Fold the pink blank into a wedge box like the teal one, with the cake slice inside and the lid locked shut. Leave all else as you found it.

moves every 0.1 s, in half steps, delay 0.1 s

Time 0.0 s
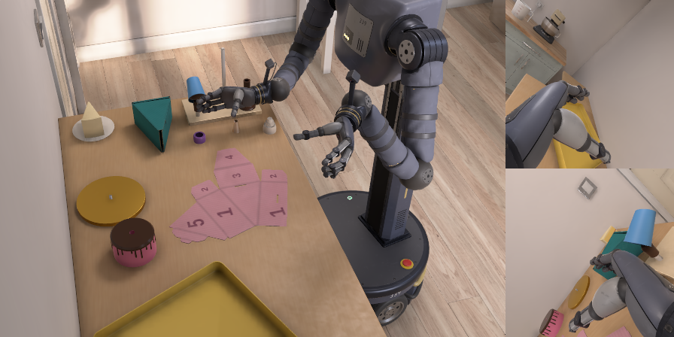C542 R471797647451498413413500549096t515488623i521606624m504606625r487607622l472604602e541814750 L531745536412505452452505588096t515512623i521394624m504394625r487393622l472396602e608809588

hold
R500494500 L500494500
R500480500e500482500 L500480500e499482498
R500468500e500464500 L500466500e501466502
R501464502e501458502 L501462502e505460504
R501472502e501470502 L501474502e504470502
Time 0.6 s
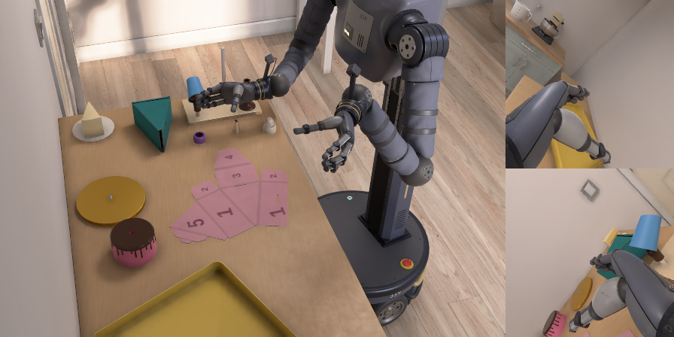C542 R471792647451498413413500549096t515488623i521606624m504606625r487607622l472604602e541810750 L531740536412505452452505588096t515512623i521394624m504394625r487393622l472396602e608805587

Re502486499 L500488500e501486502
hold
hold
hold
hold
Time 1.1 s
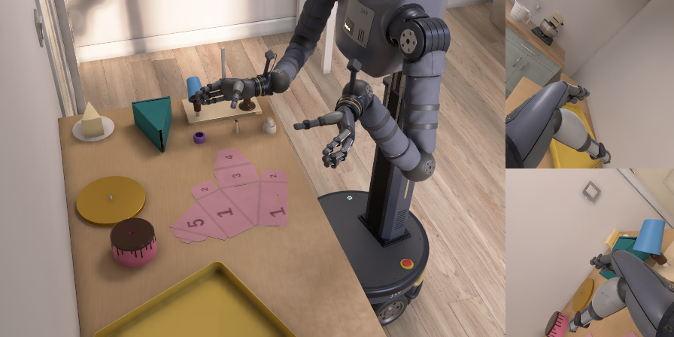C542 R471790647451498413413500549096t515488623i521606624m504606625r487607622l472604602e541806750 L531737536412505452452505588096t515512623i521394624m504394625r487393622l472396602e608801588

R500498500
R501494494500498503500
R502484483500492507500
R508468467501484514500
R514452452502474523500
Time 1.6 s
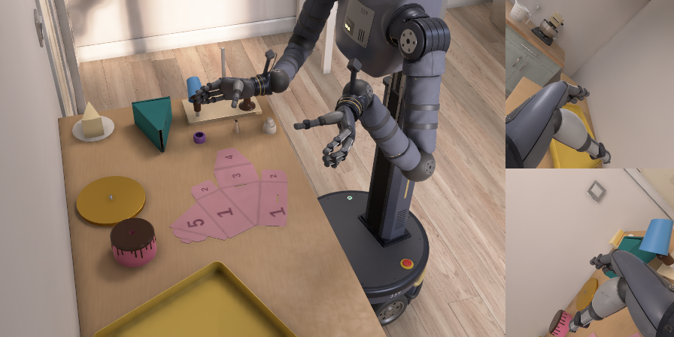C542 R471787644455497411411497545096t515488623i521606624m504606625r487607622l472604602e540806750 L531737536412505452452505588096t515512623i521394624m504394625r487393622l472396602e608801588

R522440439503466530500
R533432430505460536500
R546428425508454544500
R559432426513450550500
R570442430516448555500
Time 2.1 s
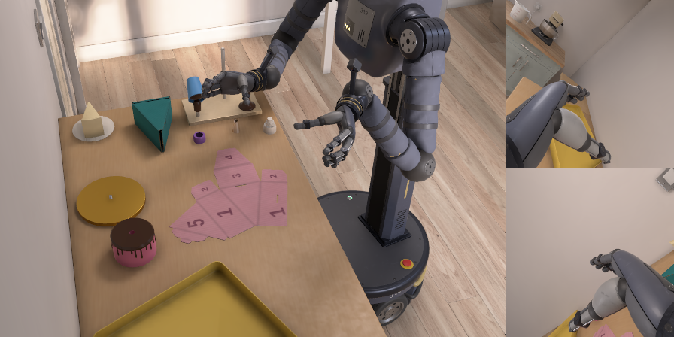C542 R482769625493493401408463509096t515488623i521606624m504606625r487607622l472604602e525802746 L531737536412505452452505588096t515512623i521394624m504394625r487393622l472396602e608801588

R577456440523444560500
R577474452530444563500
R570496467532448563500
R558516484538450564500
R541530502542454563500
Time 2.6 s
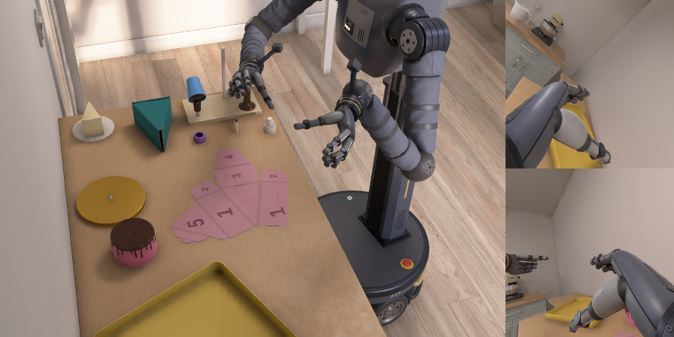C542 R503764612537529411450426455096t515488623i521606624m504606625r487607622l472604602e503788742 L531737536412505452452505588096t515512623i521394624m504394625r487393622l472396602e608801588

R519540516544460562500
R499546528546466558500
R479542538545472554500
R465536544543480548500
R456530548540484543500
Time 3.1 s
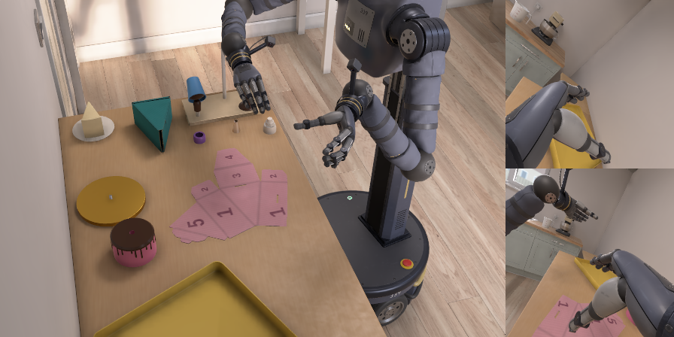C542 R504777620531580448509443418096t515488623i521606624m504606625r487607622l472604602e487767742 L531737536412505452452505588096t515512623i521394624m504394625r487393622l472396602e608801588

R455522546535488536500e476438505
R458514541530492530500e481446504
R464508535524496522500e488460504
R474504525518498514500e492474503
R487500512509498508500e496486501
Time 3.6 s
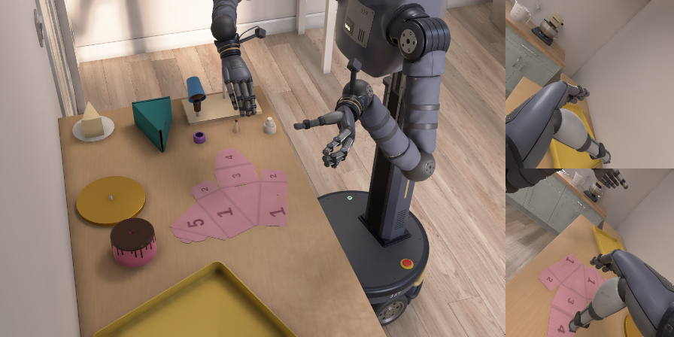C542 R492782632509597476528475407096t515488623i521606624m504606625r487607622l472604602e481752744 L531737536412505452452505588096t515512623i521394624m504394625r487393622l472396602e608801588

R495500504
hold
hold
hold
B500500502
B500500509
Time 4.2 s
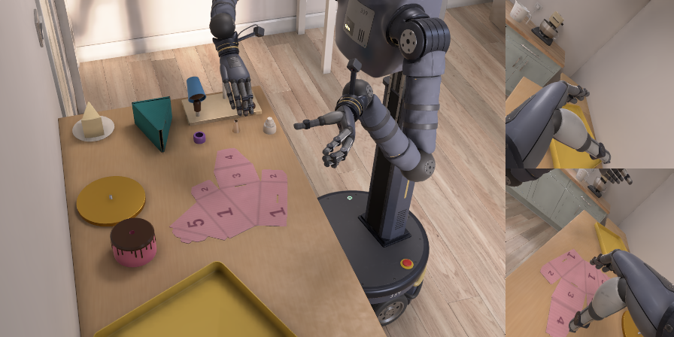C542 R491783633506597478529478407096t515488623i521606624m504606625r487607622l472604602e480750744 L531737536412505452452505588096t515512623i521394624m504394625r487393622l472396602e608801588

B500500518
B500500527
L503500498 B500500534
B500500542
R502500499 L503500500 B500500549
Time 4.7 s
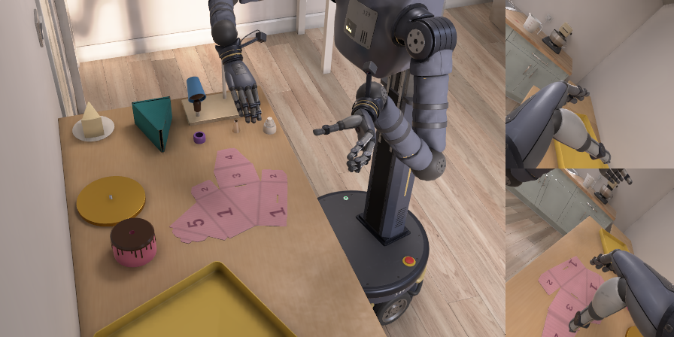C542 R496783623509597479538477410096t515488623i521606624m504606625r487607622l472604602e476750735 L545737531417505444444505583096t515512623i521394624m504394625r487393622l472396602e616801589

L503500500 B500500556
R502500499 B500500561
B500500567
B500500571
L503500500 B500500575
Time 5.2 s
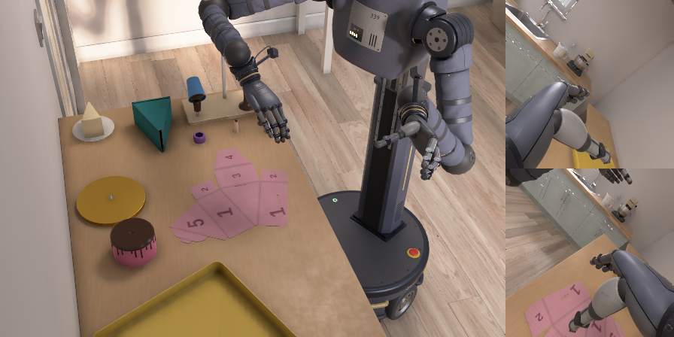C542 R513783601513597482558477421096t515488623i521606624m504606625r487607622l472604602e468750706 L582737522432505426427505568096t515512623i521394624m504394625r487393622l472396602e637801595

B500500578
R503498500 B500500580
B500500580
B500500581
R500500500 B500500580
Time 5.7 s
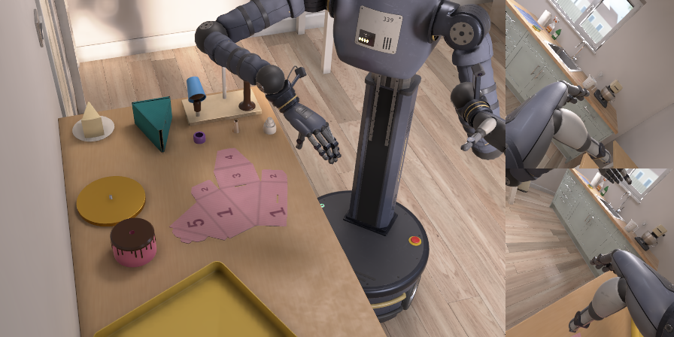C542 R543783579518597487578477442096t515488623i521606624m504606625r487607622l472604602e468750666 L632737525457505410410505543096t515512623i521394624m504394625r487393622l472396602e662801610

B500500578
B500500576
R498500501 B500500572
B500500567
B500500562
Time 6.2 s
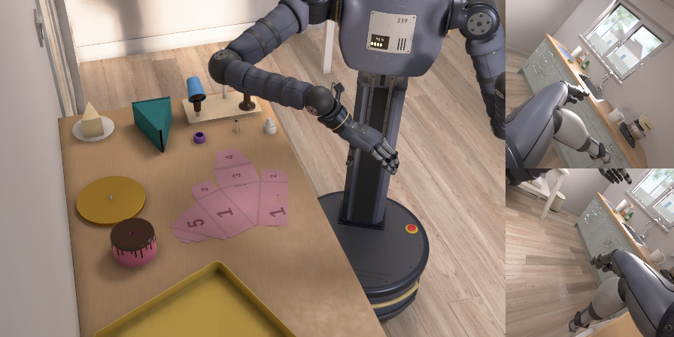C542 R576783567521597492592478467096t515488623i521606624m504606625r487607622l472604602e479750629 L677737541485505401401505515096t515512623i521394624m504394625r487393622l472396602e681801632

B500500557
B500500550
L497500500 B500500542
B500500535
R497500500 B500500527
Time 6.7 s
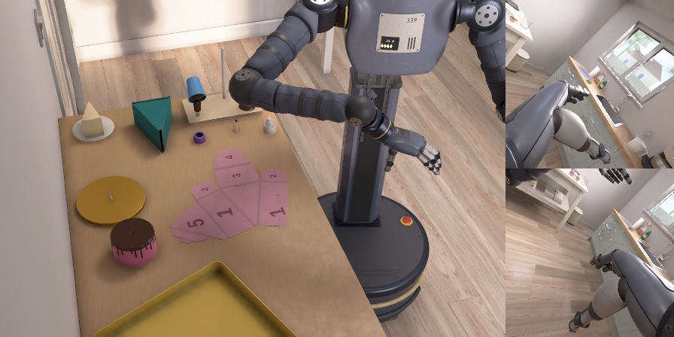C542 R599783565522597496596478486096t515488623i521606624m504606625r487607622l472604602e494750605 L704737559505505400400505495096t515512623i521394624m504394625r487393622l472396602e690801650

L499498498 B500500519
R497500500 B500500510
L496500498 B503500503
L497500500 B512500500
R499500498 B526500499
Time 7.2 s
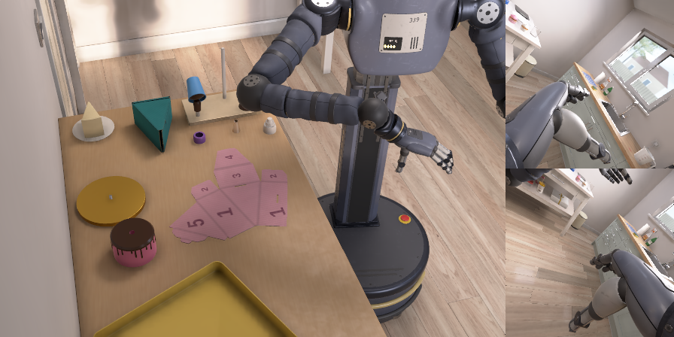C542 R605782565522597497597478491096t515488623i521606624m504606625r487607622l472604602e499750598 L709737564510505401401505490096t515512623i521394624m504394625r487393622l472396602e692801655

B540500499
B550500500
B556500500
B558500500
B556500500
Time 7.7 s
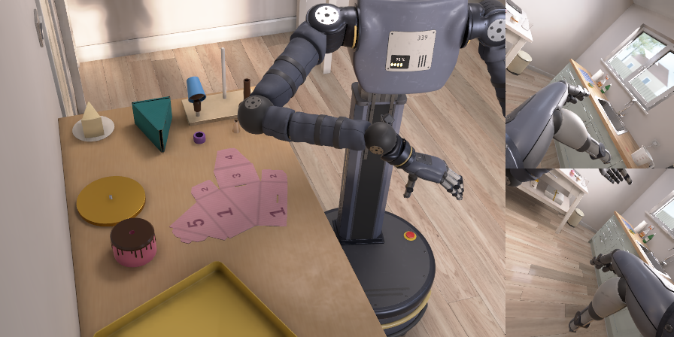C542 R606783539522597498597477490096t515488623i521606624m504606625r487607622l472604602e500750576 L711737538510506401401505490096t515512623i521394624m504394625r487393622l472396602e693801633

B551500500
B542500500
B529500500
B514500501
B504500498
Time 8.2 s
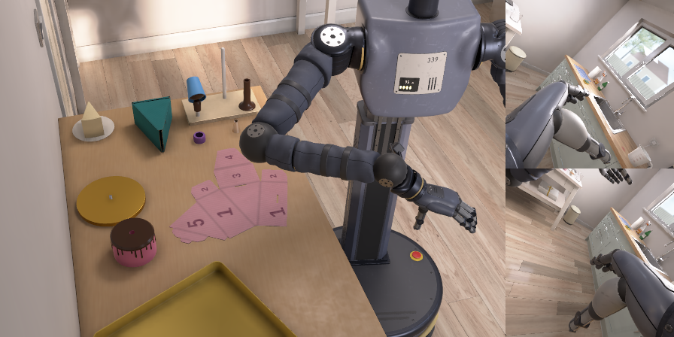C542 R607783515522597498597478490096t515488623i521606624m504606625r487607622l472604602e501750551 L712738514510506401401505490096t515512623i521394624m504394625r487393622l472396602e695801608

R498494511 B499500493
B499500484
B500500476
R496502495 L497502492 B500500468
L496500495 B500500462
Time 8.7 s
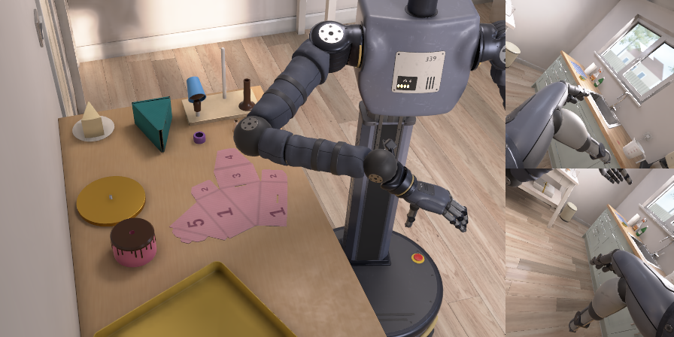C542 R601783516522597496596478485096t515488623i521606624m504606625r487607622l472604602e498750555 L705737510504505400400505496096t515512623i521394624m504394625r487393622l472396602e694801603

B500500455
B500500449
B500500443
R499502498 L498500497 B500500438
B500500433
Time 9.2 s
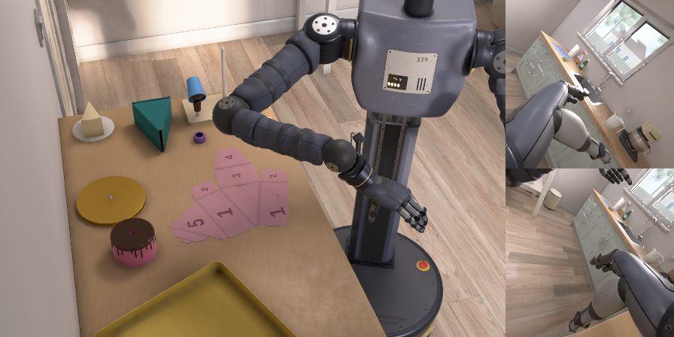C542 R578782519521597492592478467096t515488623i521606624m504606625r487607622l472604602e484750575 L679737492485505401401505515096t515512623i521394624m504394625r487393622l472396602e686801587

R498500501500502500500 B500500429
B500500425
R498498501 B500500423
B500500420
L498500501 B500500419
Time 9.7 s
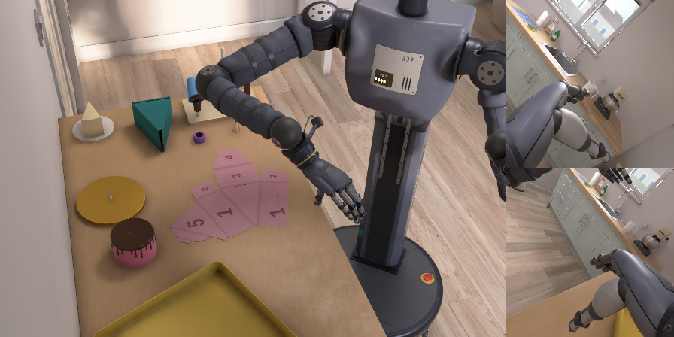C542 R545783530518597486578478442096t515488623i521606624m504606625r487607622l472604602e472750610 L635737476458505409409505542096t515512623i521394624m504394625r487393622l472396602e669801565

B500500418
B500500418
B500500418
R501500502 B500500420
B500500422
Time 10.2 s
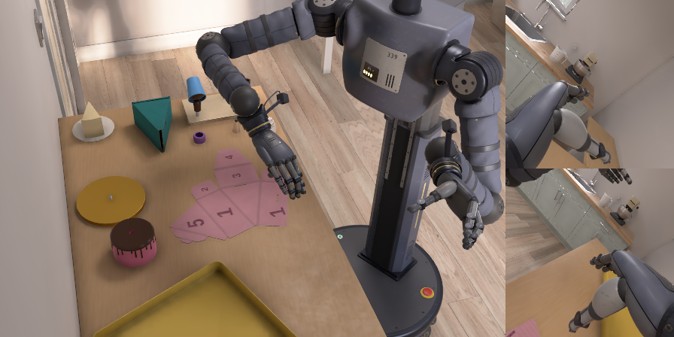C542 R515783553513597482556477421096t515488623i521606624m504606625r487607622l472604602e470750651 L583737474432505427427505568096t515512623i521394624m504394625r487393622l472396602e643801548

B500500425
B500500429
B500500434
B500500438
R502500499 L503500498 B500500444
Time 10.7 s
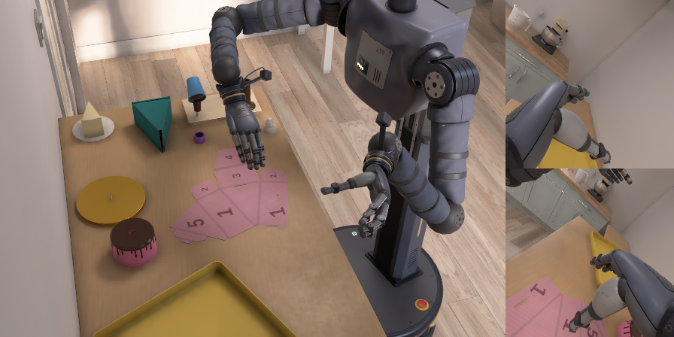C542 R496783580507597479533477408096t515488623i521606624m504606625r487607622l472604602e479750688 L539737485415505448448505585096t515512623i521394624m504394625r487393622l472396602e617801540

B500500450
B500500456
B500500462
L503500500 B500500470
B500500477
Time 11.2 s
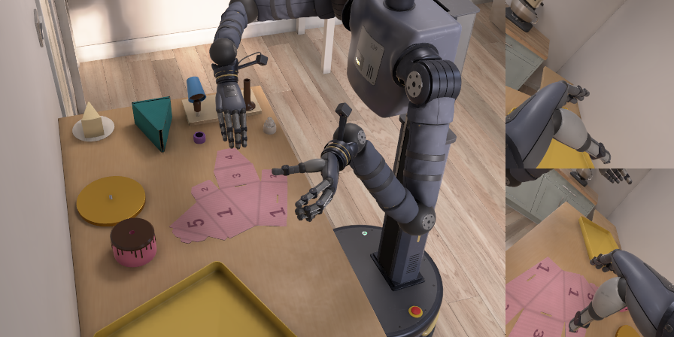C542 R487783600504597478516477404096t515488623i521606624m504606625r487607622l472604602e491750709 L514737498407505464464505593096t515512623i521394624m504394625r487393622l472396602e599801539

R500500497 B500500485
R502500496500498500500 L503500498 B500500492
hold
hold
hold
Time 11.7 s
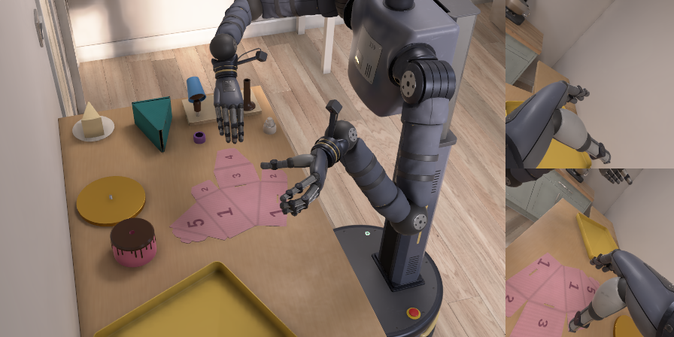C542 R486783604503597478513477403096t515488623i521606624m504606625r487607622l472604602e495750715 L509737501406505468468505595096t515512623i521394624m504394625r487393622l472396602e594801539

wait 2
Li499500500m500508500r500503501
Li497500500m500530494r500525500l501510505
Li495500500m501552474r501555484l504540505
Li495500500m502550454r502558458l507562483
Lm502528458r502536448l506550456
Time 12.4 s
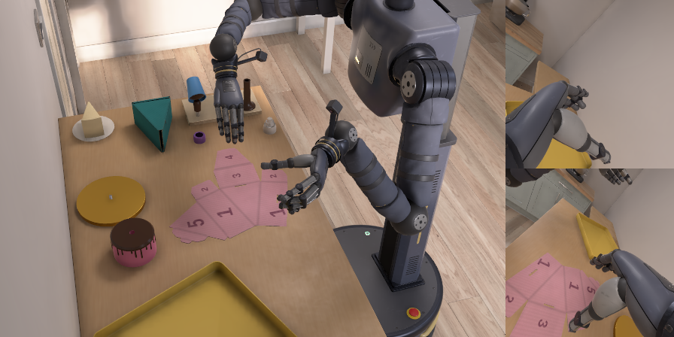C542 R486783604503597478513477403096t515488623i521606624m504606625r487607622l472604602e495750715 L509737501406505468468505595086t515512623i518395624m504428617r488424620l473412609e594801539

Lr501511463l503522457
Ll500501478
Lr500499496l500500494
Lr501500499l501500498
Rt509505502i500504498m500501500 Ll501500498
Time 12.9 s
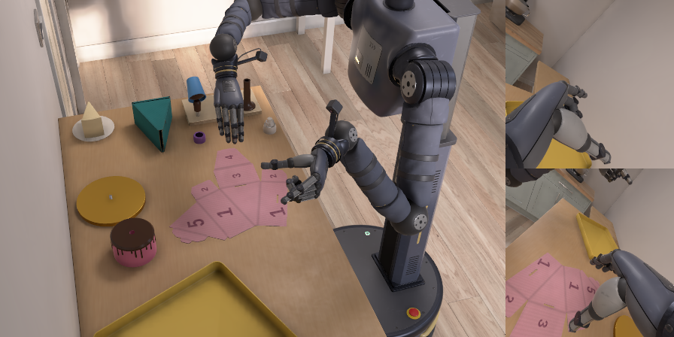C542 R486783604503597478513477403096t515488623i521606624m504606625r487607622l472604602e495750714 L509737501406505468468505595072t515512623i515395624m506456575r490460566l478462563e594801539

Rt540530500i501512494m500511498r500505499l500501500 Ll501500498
Rt558560485i504528483m500526493r498515494l497504497
Rt546583464i505535474m500534486r497523488l493512491 Ll500500499
Rt504585453i505528477m500527485r496525484l490517485
Rt481557466i502513487m501516488l492513488
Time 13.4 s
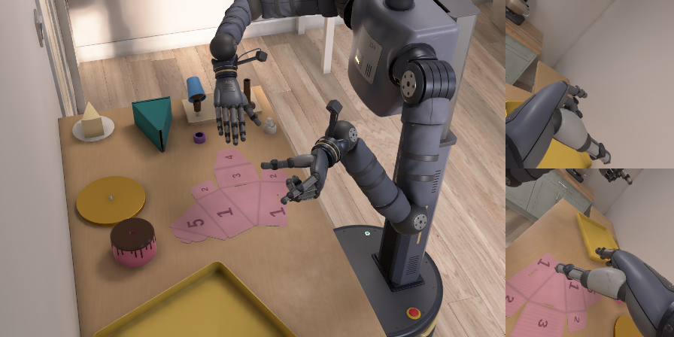C542 R486783604503597478513477403061t580561600i525635606m504638615r485626613l467611598e495750715 L509737501406505468468505595072t515512623i515395624m506456575r491460566l479462561e594801539

Rt483524486m501509492r498511490l495508491 Ll500499499
Rt489506499i501500500m500501499r499505495l498503497
Rt495496507i502494506m500472516r500489508l499500500
Rt489489513i503485513m500415512r504436519l503468517
Rt483483515i502480515m501398468r507401487l512428505
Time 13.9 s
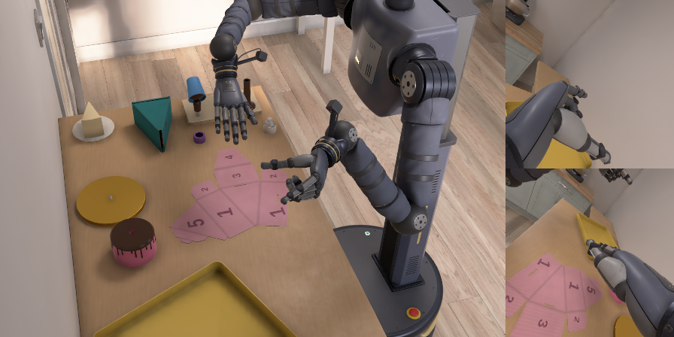C542 R486783604503597478513477403019t557598581i528636605m504629619r483631609l461619590e495750715 L509737501406505468468505595072t515512623i515395624m506456575r491460566l479461560e594801539

Rt479484510i501479512m501430441r506419446l516423469
Rt484489506i500487506m501478450l510454452
Rt493495501i500495501m500499480l505489465
Rt498497501i500496501r500500493l503500489
Rt500498501i501502498r500501495l501501495
